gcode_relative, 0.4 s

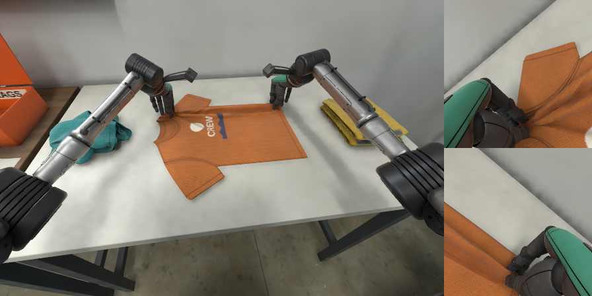R 733 -238 26, 0 1 -100, 100 7 0, 0, tips 17 36 125, 22 51 126, 8 50 126, -12 47 122, -28 49 109. L 706 129 26, 0 -1 -100, -100 -7 0, 0, tips 15 -37 125, 21 -52 126, 3 -51 126, -13 -48 122, -27 -49 109. Base. Head -4 36. Camera 175 -6 423, 67 -6 -74, -7 -100 1

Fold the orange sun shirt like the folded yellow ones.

T1 G91 G1 X2.8 Y-0.4 Z28.9 A0.1 B-3.2 C-0.1 S0.0
T2 G91 G1 X2.1 Y0.5 Z30.6 A0.7 B-3.1 C0.0 S0.0
